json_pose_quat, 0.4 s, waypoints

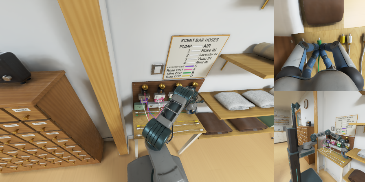R 525 -438 35, -3 -31 -95, -62 76 -22, 7, tips 0 -15 157, 15 0 157, 0 11 157, -11 0 158. Base. Camera 24 154 809, 75 -8 -66, -11 -99 0
{"arm": {"position": [0.525, -0.438, 0.035], "rotation": [0.064, 0.320, -0.935, 0.142], "gripper": 0.007, "thumb": [0.000, -0.015, 0.157], "index": [0.015, 0.000, 0.157], "middle": [0.000, 0.011, 0.157], "ring": [-0.011, 0.000, 0.158]}, "base": [0.000, 0.000, 0.000]}

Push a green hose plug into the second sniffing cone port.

{"arm": {"position": [0.522, -0.433, 0.052], "rotation": [0.085, 0.339, -0.919, 0.185], "gripper": 0.000, "thumb": [0.000, -0.003, 0.150], "index": [-0.003, 0.000, 0.146], "middle": [0.000, -0.008, 0.146], "ring": [0.010, 0.000, 0.145]}}
